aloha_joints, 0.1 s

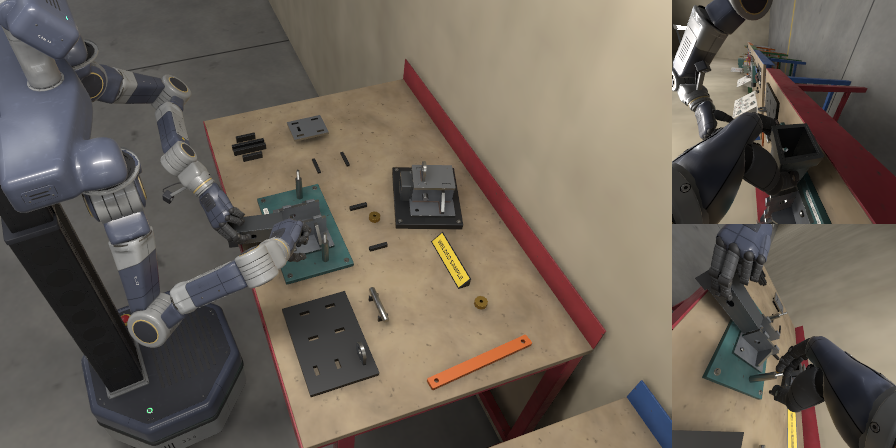R joints 89 27 -52 110 78 -93 -86, 421 -314 137, 55 3 -84, 30 93 23, 19, tips 15 30 124, 24 64 125, 6 64 125, -10 40 66, -22 39 60. L joints 22 49 -108 113 8 -48 -9, 334 -132 58, 66 -21 -73, 26 96 -4, 44, tips 14 -17 124, 26 -75 125, 7 -76 126, -10 -43 56, -22 -42 51. Torso joints 580. Base. Camera 141 -1102 1197, 28 59 -76, 90 -43 0
[0.384, 0.852, -1.884, 1.972, 0.142, -0.831, -0.150, 0.46, 0.014, -0.017, 0.124, 0.026, -0.075, 0.125, 0.007, -0.076, 0.126, -0.010, -0.043, 0.056, -0.022, -0.042, 0.051, 1.558, 0.477, -0.904, 1.912, 1.368, -1.620, -1.508, 0.20, 0.015, 0.030, 0.124, 0.024, 0.064, 0.125, 0.006, 0.064, 0.125, -0.010, 0.040, 0.066, -0.022, 0.039, 0.060, 0.580, 0.000, 0.000, 0.000]

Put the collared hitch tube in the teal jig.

[0.345, 0.816, -1.847, 1.960, 0.106, -0.887, -0.128, 0.30, 0.015, -0.053, 0.113, 0.023, -0.057, 0.121, 0.005, -0.057, 0.120, -0.011, -0.043, 0.056, -0.021, -0.042, 0.051, 1.559, 0.476, -0.905, 1.913, 1.367, -1.620, -1.509, 0.20, 0.015, 0.030, 0.124, 0.024, 0.064, 0.125, 0.006, 0.064, 0.125, -0.010, 0.040, 0.066, -0.021, 0.039, 0.059, 0.580, 0.000, 0.000, 0.000]
